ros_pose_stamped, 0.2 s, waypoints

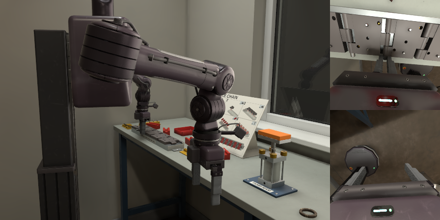R 283 -368 138, -1 0 -100, 7 -100 0, 110. L 264 648 40, -1 0 -100, 30 -96 0, 10. Base. Camera 32 -1068 471, 20 96 -17, 98 -21 0
right_pose: {position: {x: 0.2831, y: -0.3683, z: 0.1384}, orientation: {x: 0.999, y: 0.035, z: -0.004, w: 0.001}}
right_gripper: {position: 0.1100}
left_pose: {position: {x: 0.2639, y: 0.6480, z: 0.0402}, orientation: {x: -0.989, y: -0.150, z: 0.007, w: 0.001}}
left_gripper: {position: 0.0104}
base: {forward: 0.0000, left: 0.0000, turn_left: 0.000}

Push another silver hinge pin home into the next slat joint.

right_pose: {position: {x: 0.2833, y: -0.3683, z: 0.1385}, orientation: {x: 0.999, y: 0.035, z: -0.004, w: 0.000}}
left_pose: {position: {x: 0.2636, y: 0.6479, z: 0.0399}, orientation: {x: -0.989, y: -0.149, z: 0.006, w: 0.000}}
left_gripper: {position: 0.0264}
